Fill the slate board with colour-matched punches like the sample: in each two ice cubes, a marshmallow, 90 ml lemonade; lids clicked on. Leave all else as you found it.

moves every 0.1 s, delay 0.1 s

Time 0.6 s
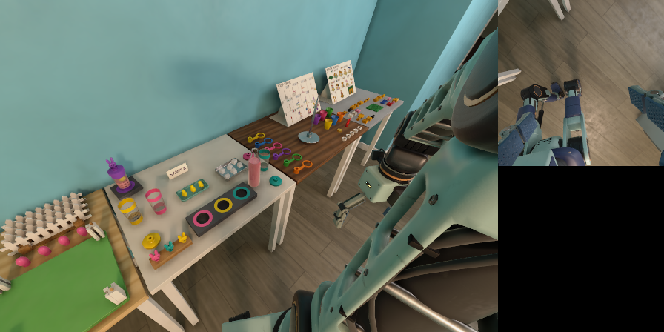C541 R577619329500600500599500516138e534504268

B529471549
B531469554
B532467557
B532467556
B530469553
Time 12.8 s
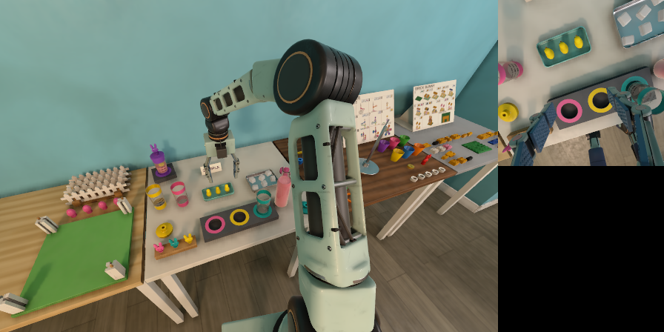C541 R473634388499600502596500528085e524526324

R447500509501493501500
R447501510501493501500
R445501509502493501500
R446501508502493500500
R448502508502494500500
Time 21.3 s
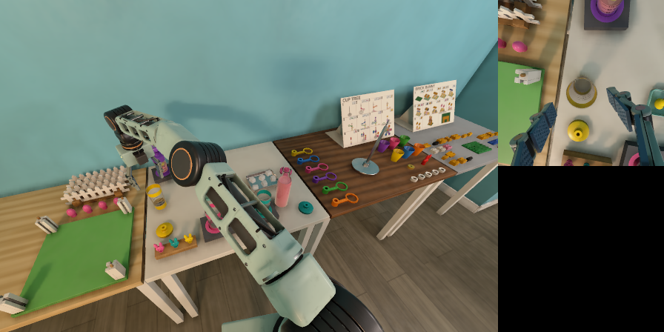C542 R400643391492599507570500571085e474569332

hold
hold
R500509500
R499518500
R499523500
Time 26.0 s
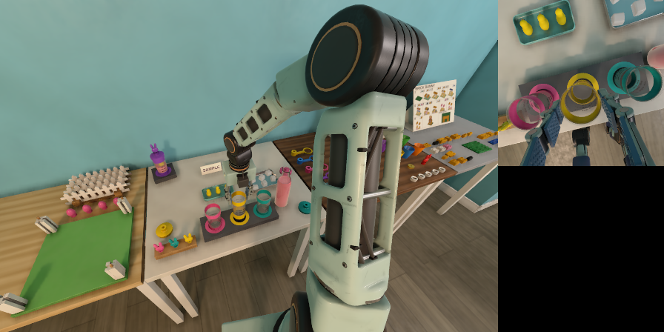C541 R491647372496599511594500534058e531517312

R500519500
R501516499
R501509499
hold
hold
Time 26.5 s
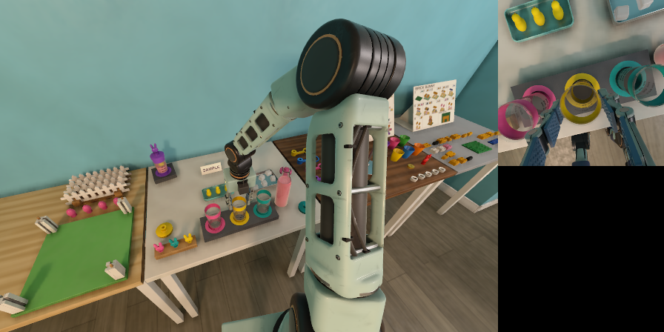C541 R491654372496599511594500534058e530520317

R500501501500500500518
hold
hold
R500500500
hold
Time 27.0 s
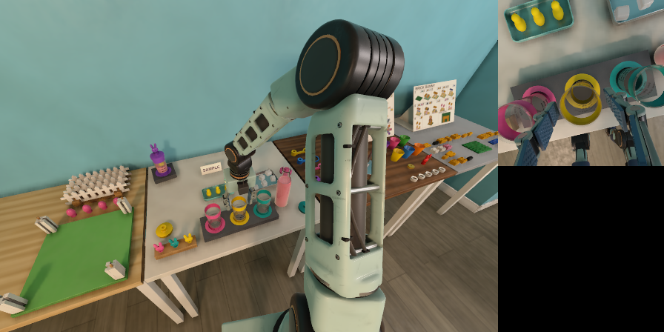C541 R491654372496599511594500534076e530520317

hold
R501487501
R502474503
R506465511
R511463521
R518471533498499499500
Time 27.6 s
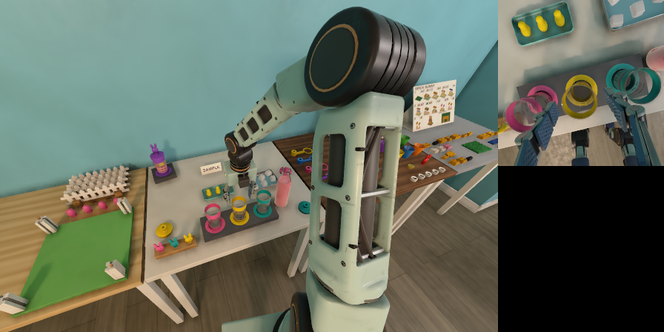C541 R493643375496599512594500534076e533517311

R523484541497499499500
R526494547497499499500e516520528
R528499548498499499500
R528501549499499499500
R528502549499499499500
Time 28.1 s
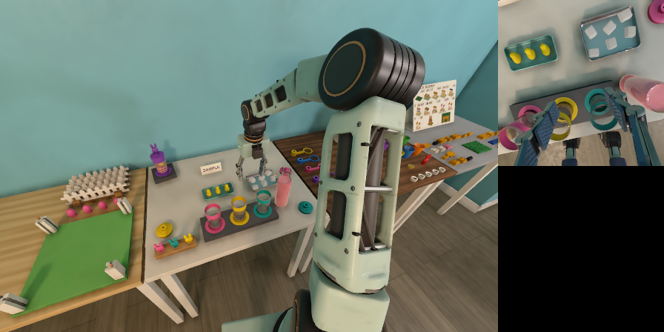C541 R504636395497600507593500536076e539524321

R526507548498499499500
R525514545498499498500
R520529537499499498500
R514542527499499499500
R507549514499499499500
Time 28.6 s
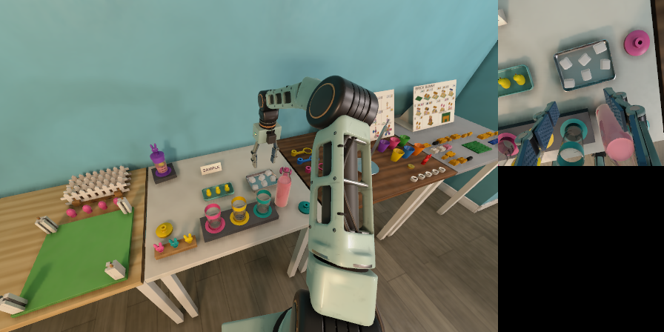C542 R517643420499600502593500538076e542544339

R503550506500499499500
R500540501500499499500
R499529500500499499500
R500514500
R500504499
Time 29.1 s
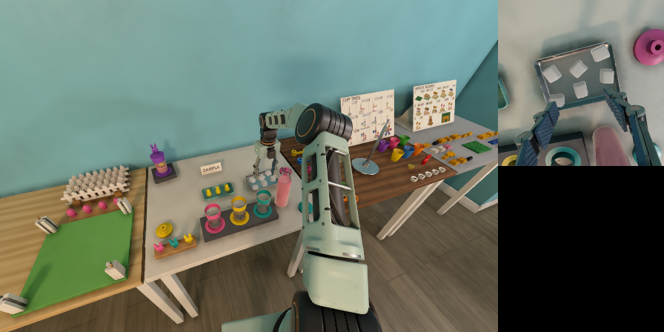C542 R519665424500600499592500540076e540559347

R500500500
Re504502500
hold
hold
R499503500500500500460
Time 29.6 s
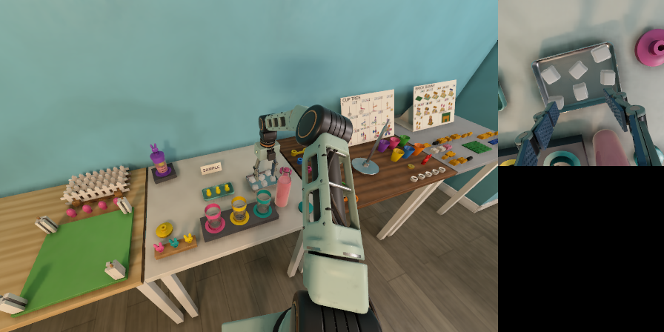C542 R519666424500600500592500540076e541559347

R500508501
R500512501
R500513500
R500517500
R500520500
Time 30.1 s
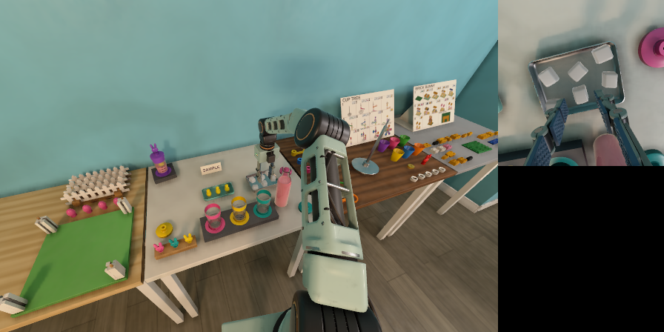C541 R519671424500600500592500540039e541562348

R500520500
R500518499
R500511500
hold
hold
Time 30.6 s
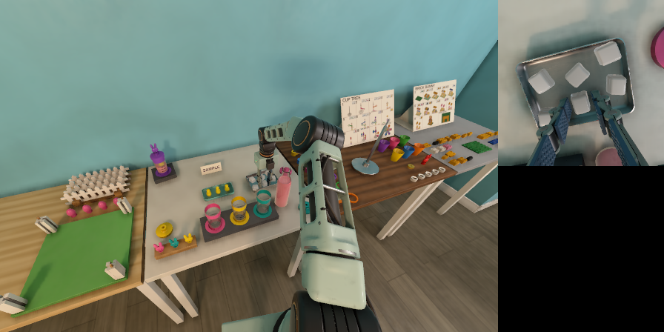C541 R519679424500600500592500540036e540567350

R500502500500500500484
hold
hold
hold
hold
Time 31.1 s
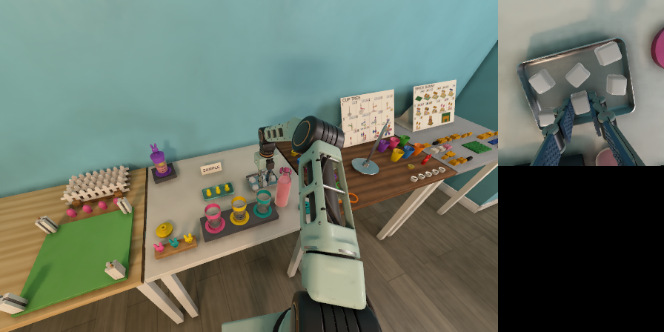C541 R519680424500600500592500540024e540567350

hold
R500502500500500500495
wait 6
R500490500
R500477500
R500464500
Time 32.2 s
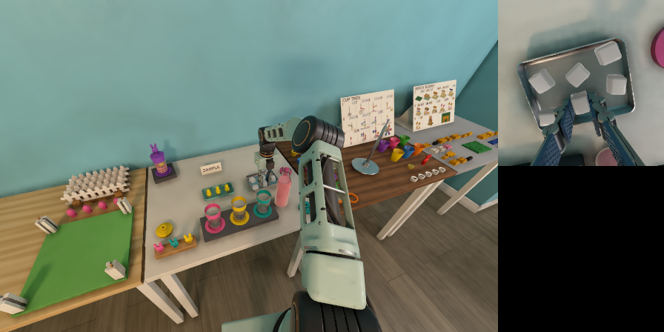C542 R519678424500600500592500540024e540566350

R500459500
R500457499
R500456495
R499458486499501500500
R497463476499503500500
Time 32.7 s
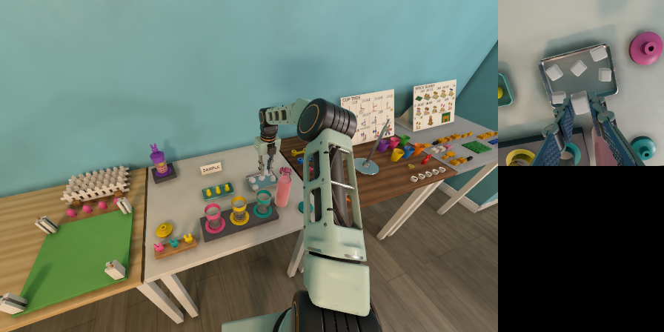C542 R519654422500600500592500539024e541550343

R496472464500507500500e507461474
R495483454500510500500
R495492449499511501500
R494497448499512501500
R495499450499511500500
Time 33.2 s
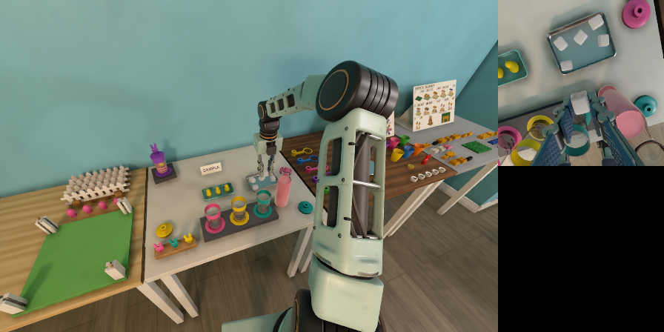C541 R517644403500600501596500527024e543532329

R495500452498511500500
R497504466498507500500
R498510480499504500500
R499508492
R500503498
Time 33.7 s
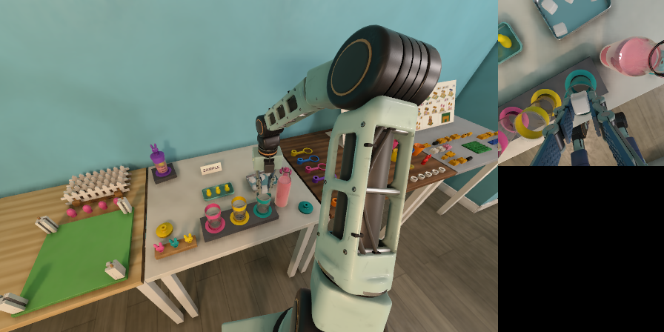C541 R515646382500600500599500511024e540522318

hold
hold
R500500500500500500514
hold
hold
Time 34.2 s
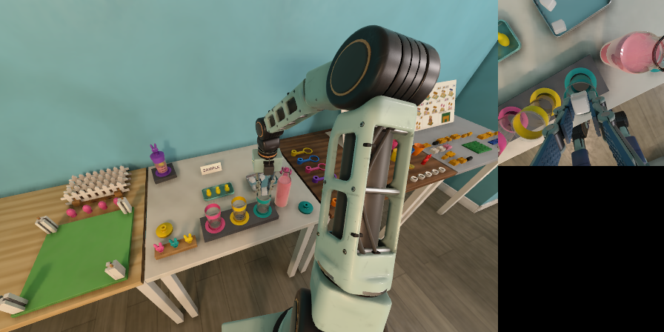C541 R515647381500600500599500511024e540522318

hold
hold
hold
hold
hold
R500492506500501500508
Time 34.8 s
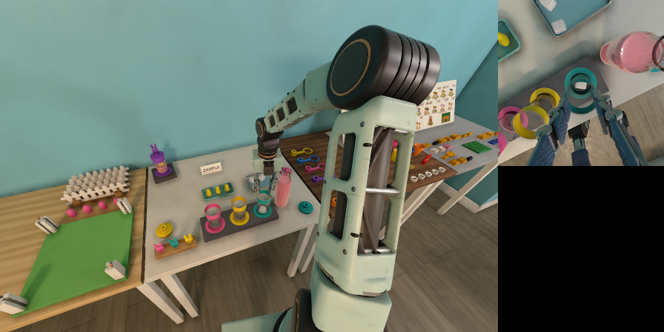C541 R515647381500600500599500511038e540522318

R500486513500503500500
R501489527500508500500
R502496540500513500500
R501500549500516500500
R501501549500516500500
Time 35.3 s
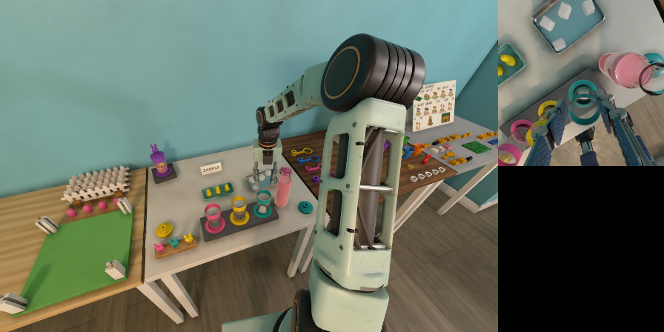C541 R516642392500600500600500499046e539525323

R502501550500516500500e496532531
R502502550501516500500e495534530
R502504550501516500500
R501509548501515500500
R501521542501516499500
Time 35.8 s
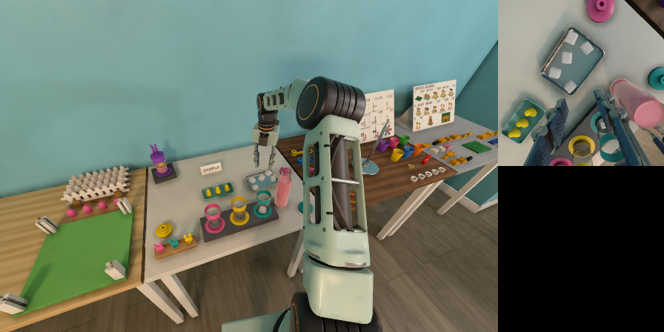C541 R516643419500600499595500469046e536544340

R501532533502516499500
R500540521502515500500
R500541511502514500500
R501534504501511500500
R500524501501508500500
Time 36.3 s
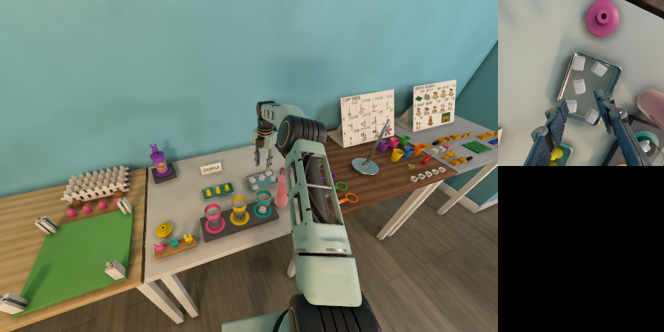C542 R517660434500600499583499444046e530567351

R500513501
hold
hold
hold
R500509500500499500487
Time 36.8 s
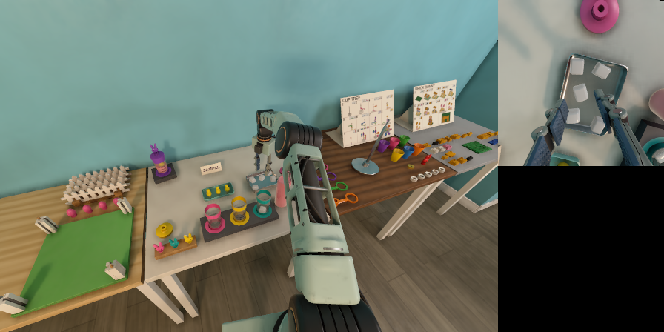C541 R517667434500600500578500438046e530570352

R500519500
R500524500500499500500
R500522500
R500519500
R500516500
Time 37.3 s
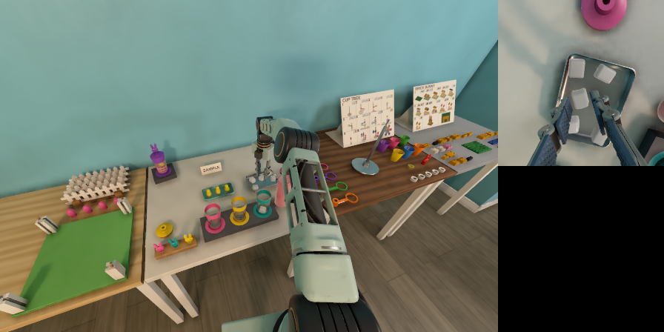C541 R517675434500600500579500439033e529575353

R500509500
hold
hold
R500500500500500500487
hold
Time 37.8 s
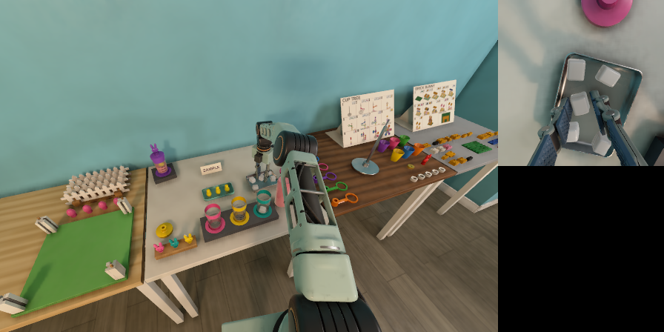C541 R517680434500600500579500439033e529578354

hold
hold
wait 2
R500500500500500500496
hold
hold
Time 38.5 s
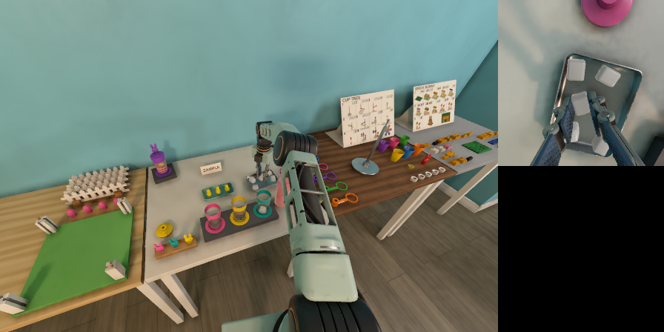C541 R517680434500600500579500439023e529578354

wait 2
R500489500
R500476500
R500464499
R500460496
R500458489499497500500e508466489
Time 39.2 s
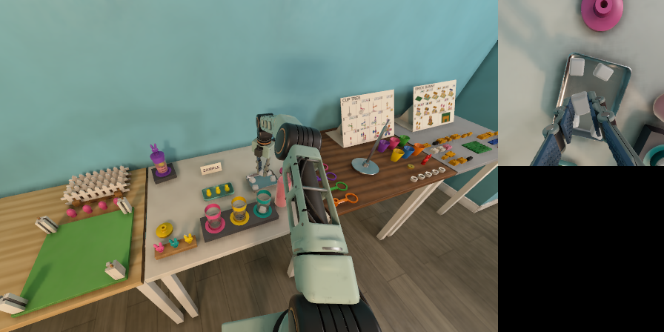C541 R517669434500600500579500439023e529572352

R499459481499494500500
R499466473500489500500
R499472466500484500500
R499478461499482500500
R499482460499482500500
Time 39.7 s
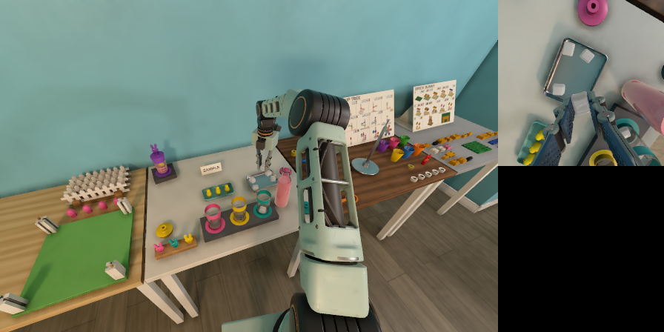C541 R516649418500600501591500459023e535544340

R498487458499482500500
R498490457499482500500
R499493457498482500500
R498495456498482500500
R498498457499483500500
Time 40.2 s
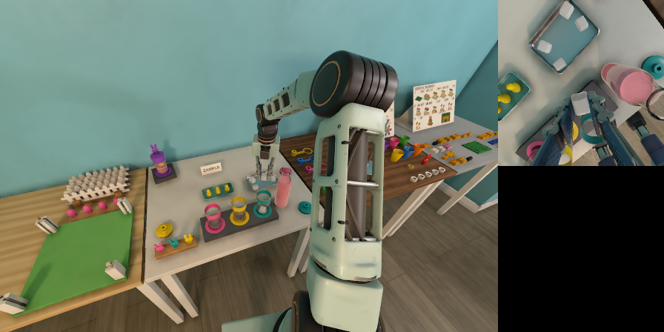C541 R516644397500600500599500488023e538530328

R499500461499485500500e508483477
R499505471499489501500
R500510482499493501500
R499508492
hold
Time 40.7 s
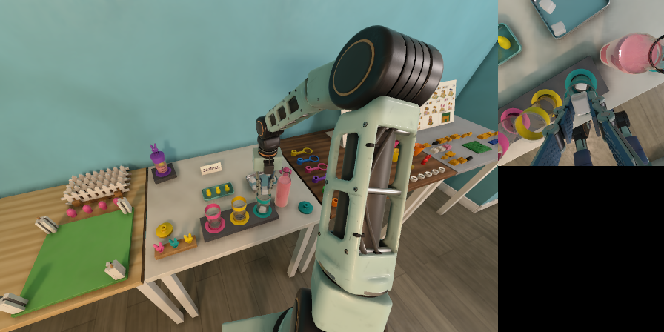C542 R515647381500600500600500510023e541522318

hold
hold
R500500500500500500514
R500500500
hold
hold
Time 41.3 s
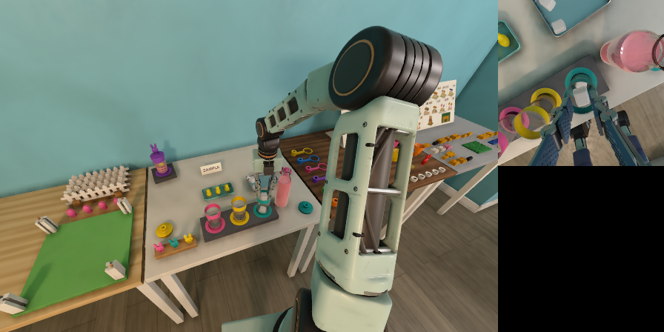C541 R515647381500600500600500510035e541522318

hold
hold
R499492507500499500508
R497485516500497500500
R494489531500492499500
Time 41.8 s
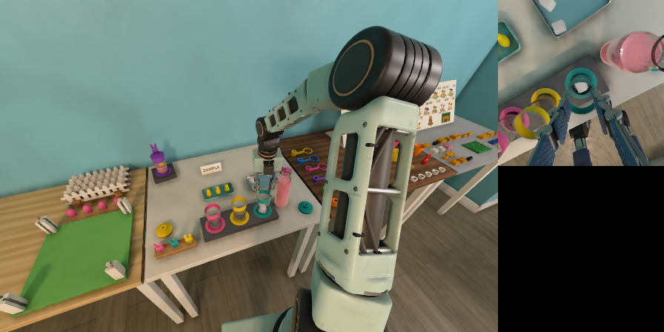C541 R515646382500600500599500510038e541522318

R491497544500487499500
R489502552500486500500
R489502554500485500500
R490502553501485500500
R489506552501485500500
